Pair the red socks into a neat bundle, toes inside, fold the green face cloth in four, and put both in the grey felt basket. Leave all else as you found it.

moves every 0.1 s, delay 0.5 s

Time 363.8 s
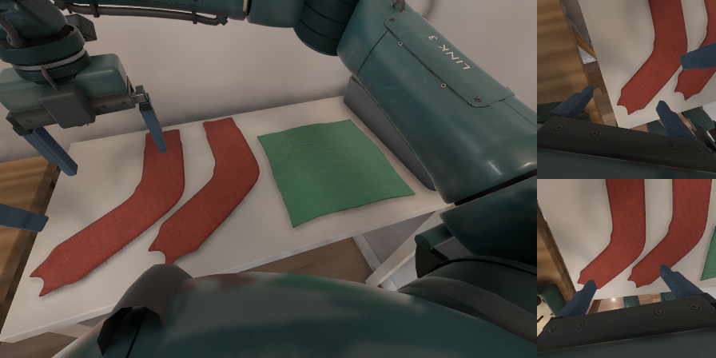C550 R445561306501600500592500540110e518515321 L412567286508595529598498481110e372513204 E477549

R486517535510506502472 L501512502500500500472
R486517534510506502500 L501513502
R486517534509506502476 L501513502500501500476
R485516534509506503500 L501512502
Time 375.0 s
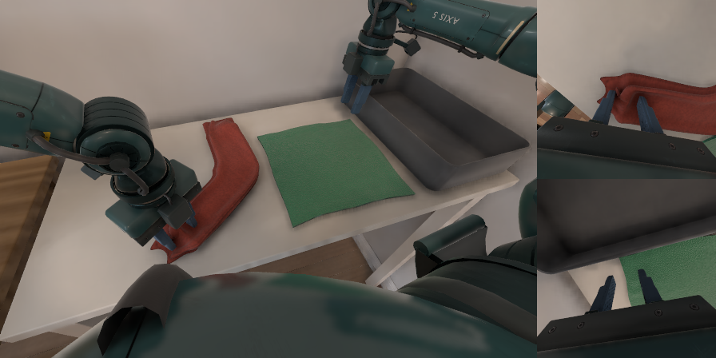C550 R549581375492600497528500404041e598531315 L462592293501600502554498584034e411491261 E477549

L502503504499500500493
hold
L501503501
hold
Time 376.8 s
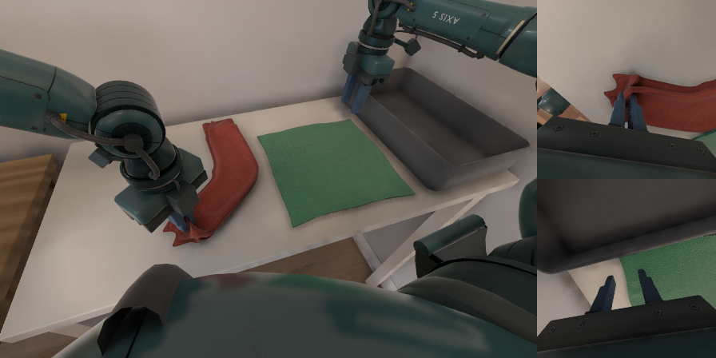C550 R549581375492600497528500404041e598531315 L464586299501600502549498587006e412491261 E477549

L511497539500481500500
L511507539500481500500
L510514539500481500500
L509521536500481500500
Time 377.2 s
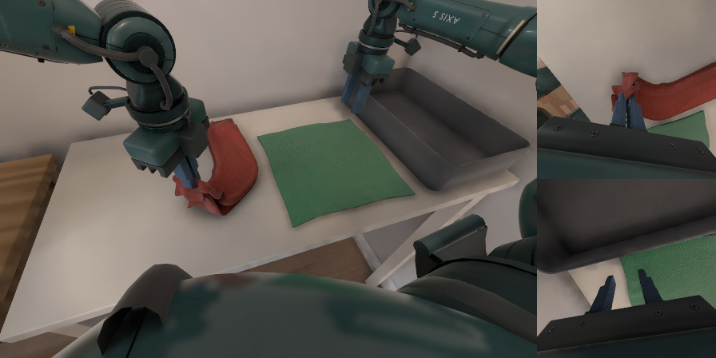C550 R549581375492600497528500404041e598531315 L468574312501600502526498596004e418490264 E477549

L509524532501483500500e516532521
L507526526501486500500e508536519
L505526521501489500511e506533515
L502517514e505522509
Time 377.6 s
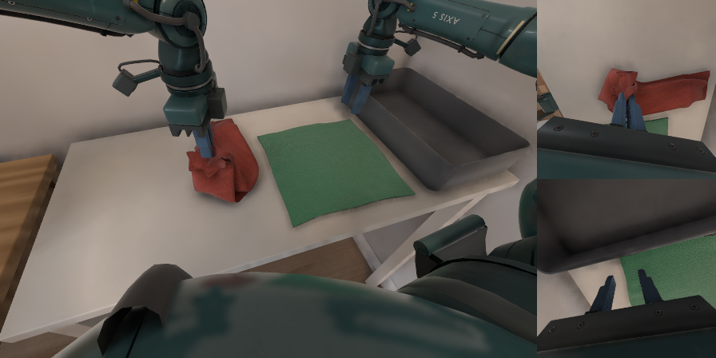C550 R549581375492600497528500404041e598531315 L472576329500600500499500600004e429496273 E477549

L500506509501498500526e502512505
L498500507
L498500507
hold
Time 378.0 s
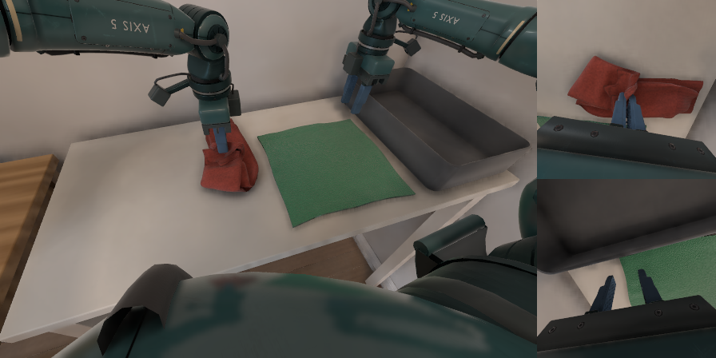C550 R549581375492600497528500404041e598531315 L475586340500600500478500598004e435510281 E477549

hold
hold
hold
hold
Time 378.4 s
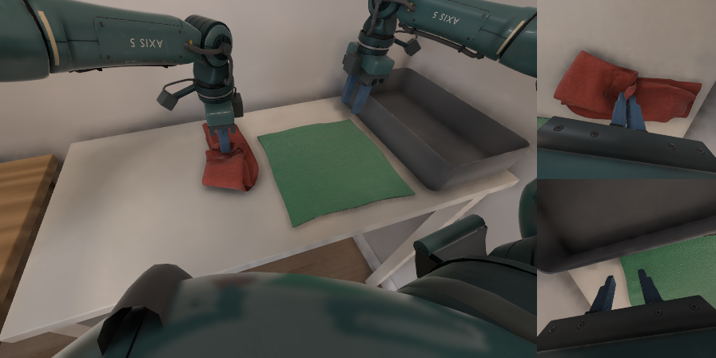C550 R549581375492600497528500404041e598531315 L475588344500600501476499597009e436514282 E477549

hold
hold
L502478492501505500504
L504460481503510500520
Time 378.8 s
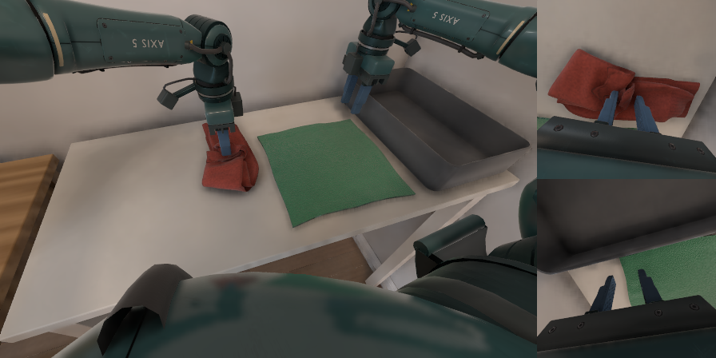C550 R549581375492600497528500404041e598531315 L475588344500600501476499597030e436514282 E477549

L508469467506517500500
L511493456507523501511
L511507457506521501500
L509511465504515500500
L506512478502510500500e496493494
L503508489501505500500
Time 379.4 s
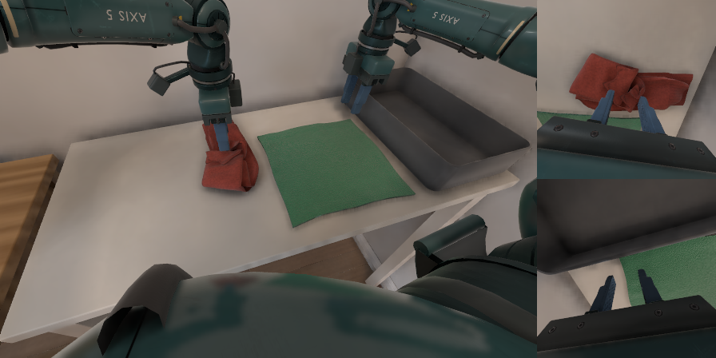C550 R549581375492600497528500404041e598531315 L477577337500600506490494599050e430504278 E477549

L501504495500502500500
L500502498
hold
hold
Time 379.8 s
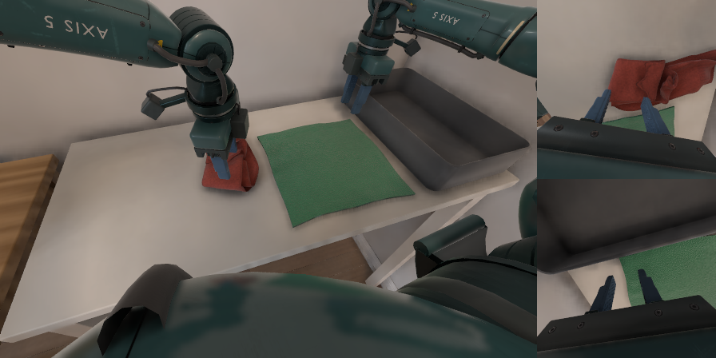C550 R549581375492600497528500404041e598531315 L480581322502599513514487598053e425497272 E477549

hold
hold
hold
hold
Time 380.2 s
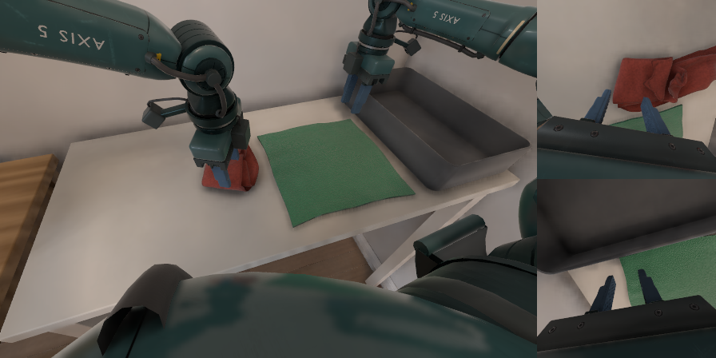C550 R549581375492600497528500404041e598531315 L481582321502599513516487598053e425497272 E477549

L500501500
L500510494
L501520488501501500500
L501524489
L501521494
L500514499
L500507500
L500505501
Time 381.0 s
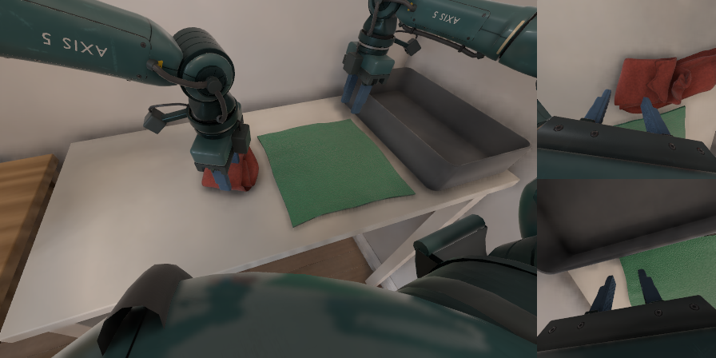C550 R549581375492600497528500404041e598531315 L481586318502599514516486598053e425498273 E477549

L500504501500500500487
L500503502
L501503507501500499478
L501502506
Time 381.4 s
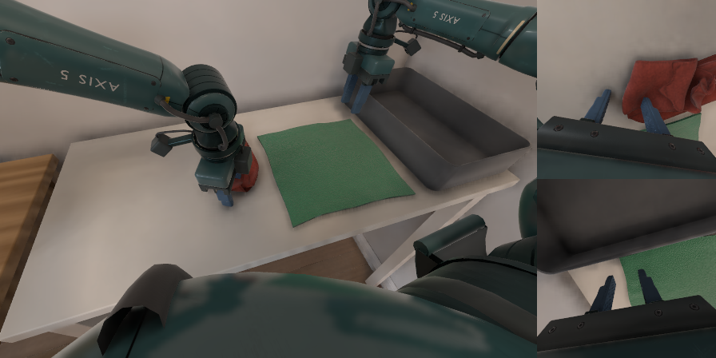C550 R549581375492600498528500404041e598531315 L481592317502599514516486598053e426499274 E477549

L501502505499500500490
L501502504499500501490
L500503504499500500490
L500503504500500500491
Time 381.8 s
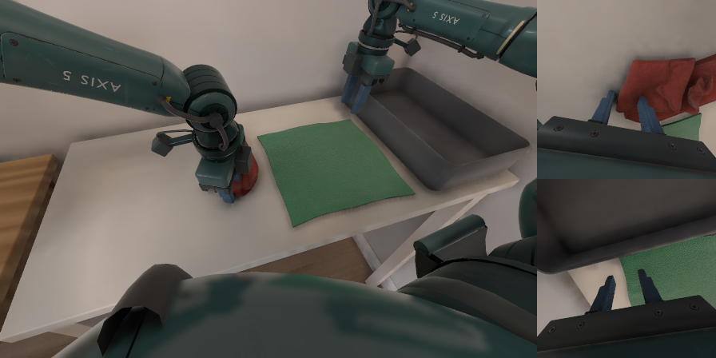C550 R549581375492600497528500404041e598531315 L481592318503599514516486598032e426500274 E477549

L500503505500500500493
hold
hold
hold
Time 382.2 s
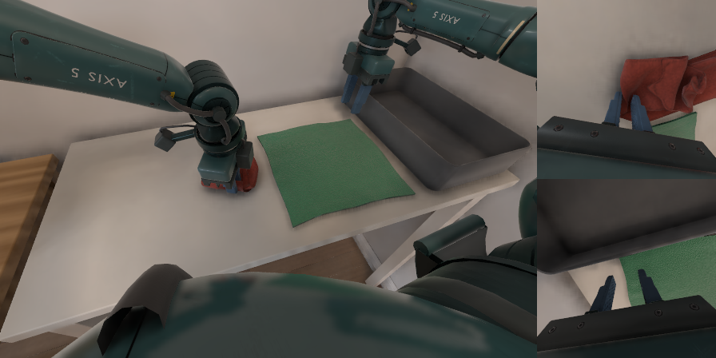C550 R549581375492600497528500404041e598531315 L482591320503599514516486598013e426501275 E477549

hold
L500504501499500500490
L502500494
L505494478
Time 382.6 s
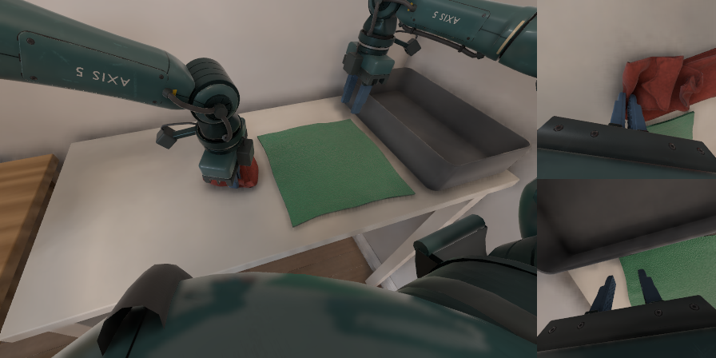C550 R549581375492600498528500404041e598531315 L482591321503599514516485598006e427502275 E477549

L507486467
L508478466500499501500
L505470478499496501500
L500462499499492500500
L495460520500489499500e498488490
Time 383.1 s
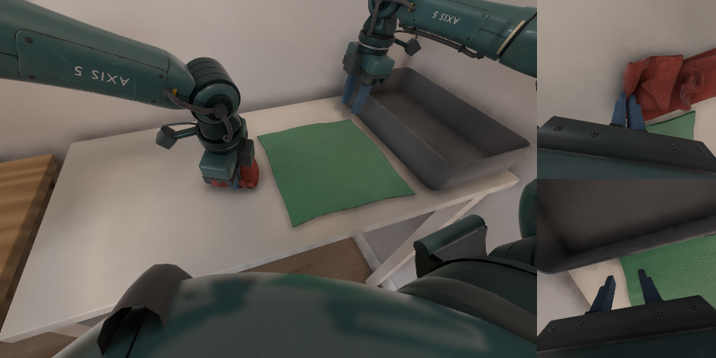C550 R549581375492600497528500404041e598531315 L483590317503599514516486598004e427500274 E477549

L492466533501486499500
L491475540502484499500
L490484545502482499500
L489494547502482499500
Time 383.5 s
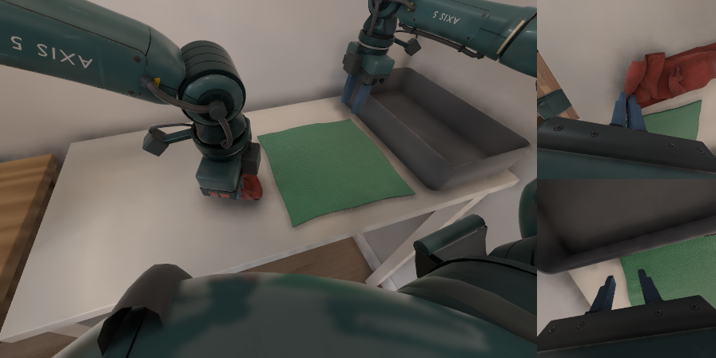C550 R549581375492600497528500404041e598531315 L485578309501599514511486598004e425491268 E477549

L489504545503482499500
L490513543503482499500
L491522540503482498500
L492527534502485499500
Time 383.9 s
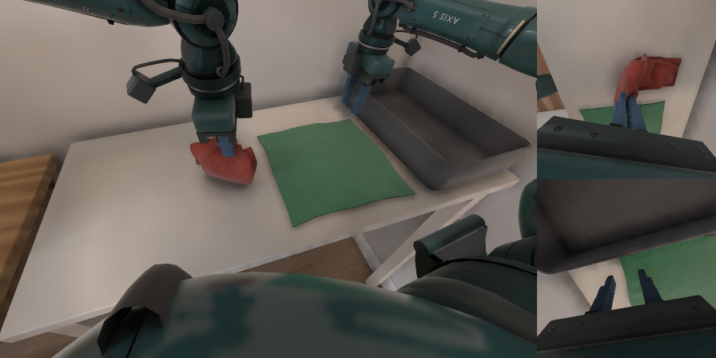C550 R549581375492600497528500404041e598531315 L481566327499599515485485598004e428491269 E477549

L493528526502490499500
L496528519502493500500e505525512
L497529515502495500500e503525511
L497525512501496500510e502523509
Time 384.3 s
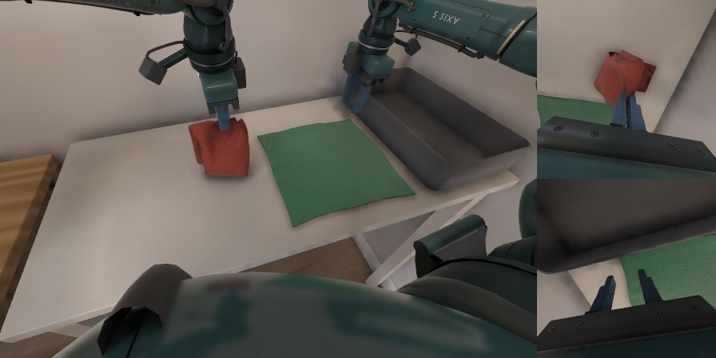C550 R549581375492600497528500404041e598531315 L476573345497598517460483590004e434500276 E477549

L497514509
L497503506500499500521
L497500506
L497500505
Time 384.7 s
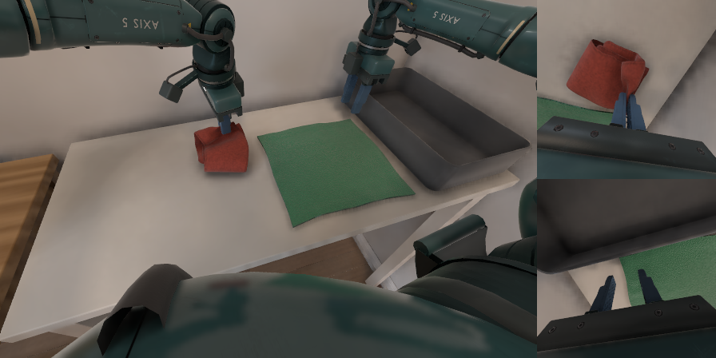C550 R549581375492600498528500404041e598531315 L475584352496598518452482586004e437511282 E477549

hold
hold
hold
hold
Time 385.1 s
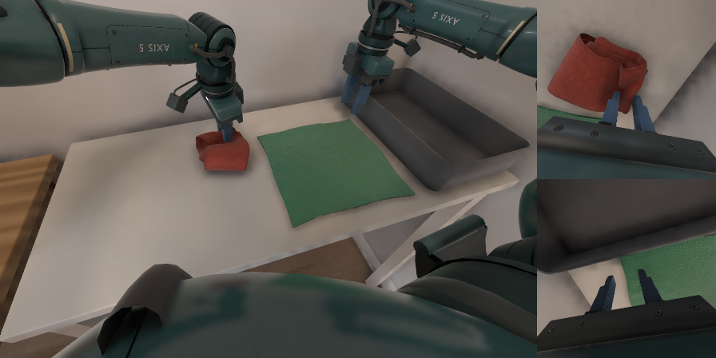C550 R549581375492600497528500404041e598531315 L473587355495598518450482585028e438516283 E477549

L508476502500502497500
L519457503499506493510
L539467505497512485500
L554495506495517479512
L552516506496515481500
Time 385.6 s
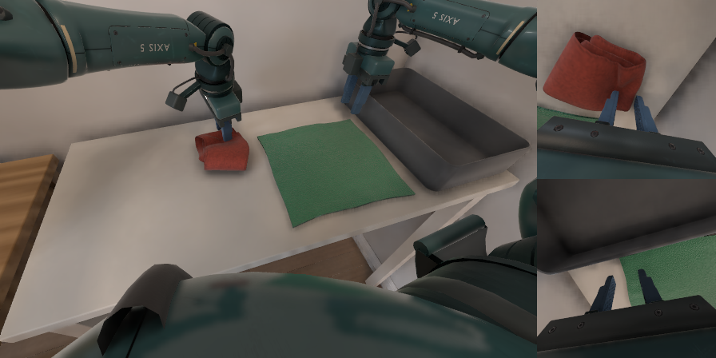C550 R549581375492600497528500404041e598531315 L473587356495598518450482585028e438516283 E477549

L539523504498510487500
L522519503499506492500
L510512502
hold
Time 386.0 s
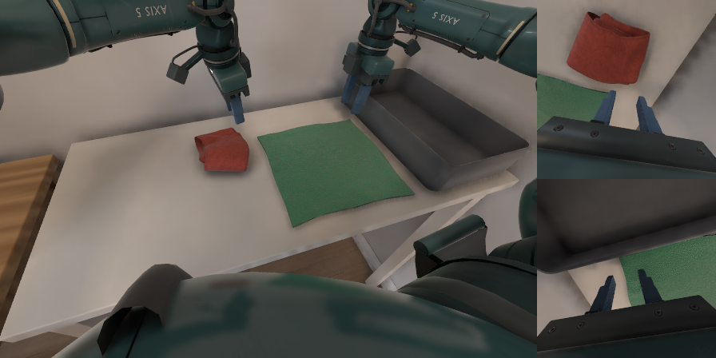C550 R549581375492600497528500404041e598531315 L490577358521597513464496593040e443519284 E477549

hold
hold
R500503500 L500502500500500499500
R501516500 L501509499501500496500
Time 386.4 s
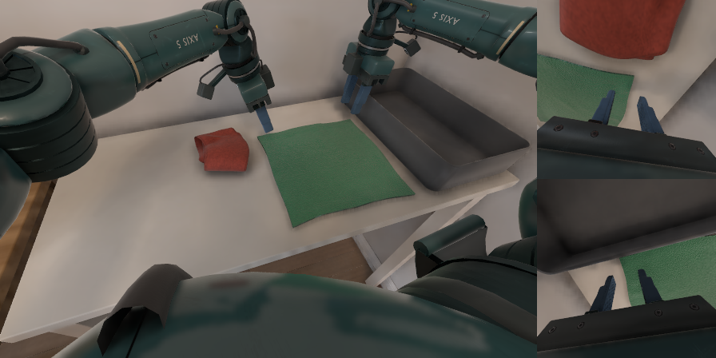C550 R549581375492600497528500404041e598531315 L498583360531595509471500596040e450529286 E477549

R502529501 L502518499502500494500
R502531501 L502522500502500495500
R501524500501500500500 L502521500
R500515500 L502514500
R500508500 L501508500
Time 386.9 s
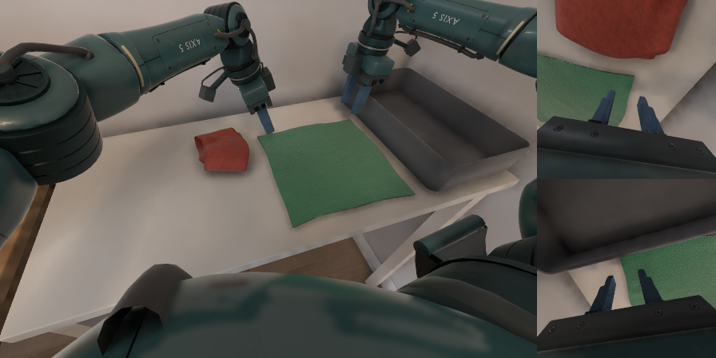C550 R549582375492600498528500404041e598532315 L498584360532594510471500596040e448529286 E477549

R500507500
R500506500499500500486 L501506500499501501487
R499505500 L501505500
R499504500500500500475 L501505500500500501474
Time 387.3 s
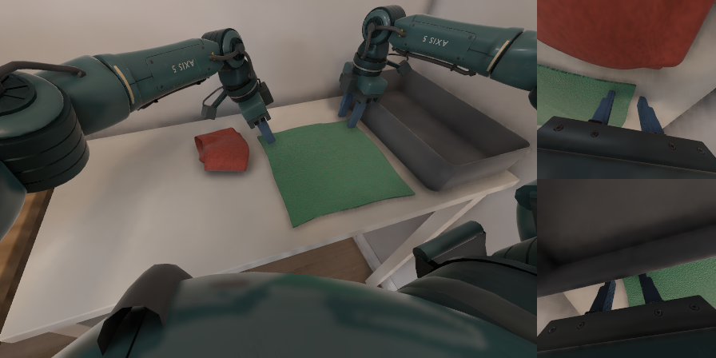C550 R550593375492600498528500404040e599535315 L499592360538592512471499596040e445533287 E477549

R498504501 L501504502
R498504501501500501490 L500504502501500500490
R498503501501500501493 L501504502500500500493
R498503500500500500495 L501504502500500501494
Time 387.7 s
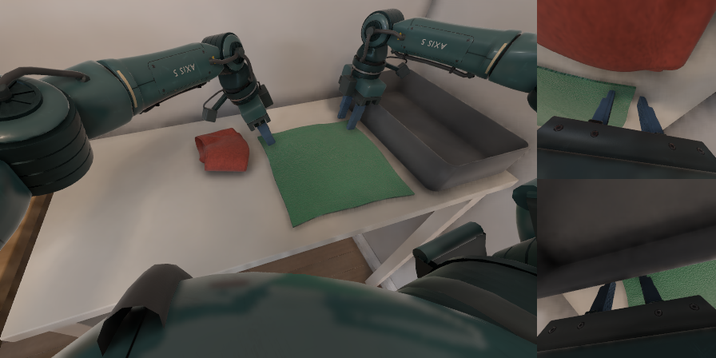C550 R550593375493600497529499404034e598535316 L499592360538592511471500596035e446534287 E477549

R499503501500500500500
hold
hold
R502487493500500501490 L502488493
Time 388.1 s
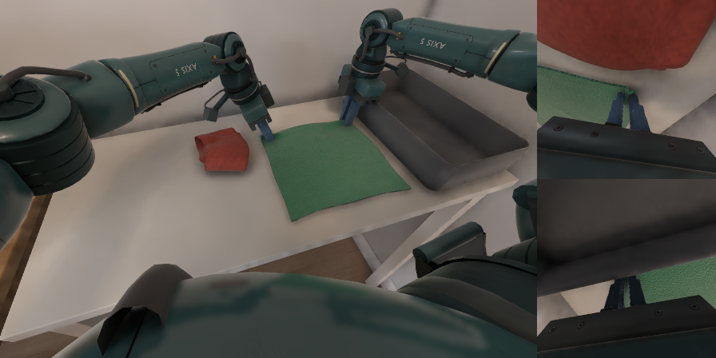C550 R549593375492600498529500404007e598535316 L500592359538592511471500596008e445533287 E477549

R504470484 L504472485
R507460475 L507462475
R509462468 L508464468
R512470460 L510470461
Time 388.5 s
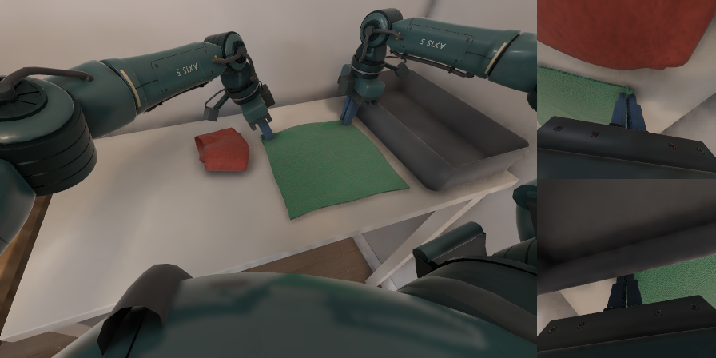C550 R549593375493600498528500404005e598535316 L500592360537592511471500596005e446533287 E477549

R514477454 L513476455
R515488450 L514488450
R515499449 L515500449e487475488
R515512450 L514513450
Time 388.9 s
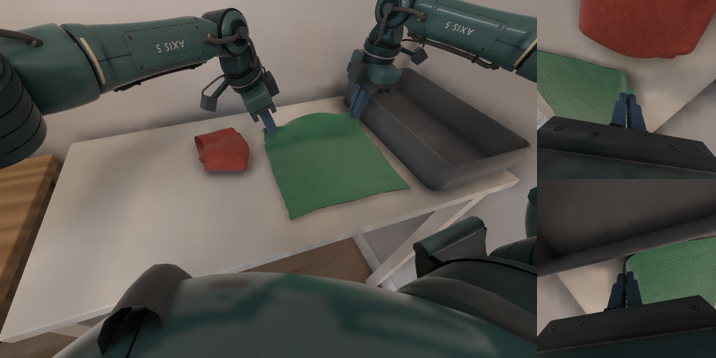C550 R552579365492600499528501404004e605532309 L502579350537592512471500596004e437521284 E477549

R515522452 L513521453
R513529458 L512528459
R510531465e512512464 L510531465
R508531473e509510471 L508531472
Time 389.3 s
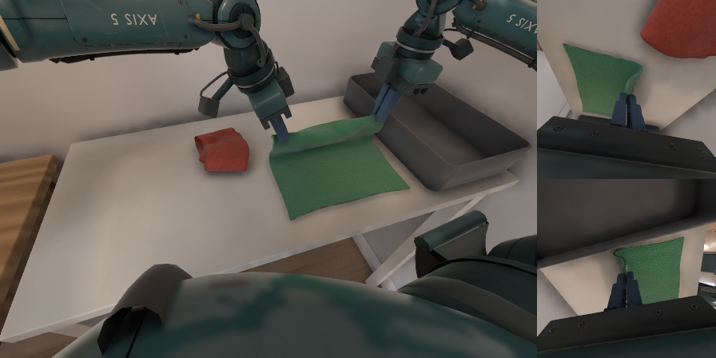C550 R558573345492600499528501404004e616535295 L508573330537592512471499596004e429509279 E477549

R506528480499500500511e506507478 L506527480500500499510
R504518487 L504517487
R503507491500500500523 L502507491500501500522
R502501493 L501502493
